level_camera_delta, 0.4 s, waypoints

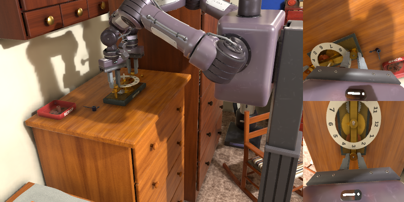R -111 485 1351, 0 100 0, -95 0 31, 23. L -180 486 1191, 0 100 0, -77 0 -64, 23. Base. Camera 574, -2 43 90, 100 4 0

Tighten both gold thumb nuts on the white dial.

R500499503501596499487 L500499499500596500487 B500500500
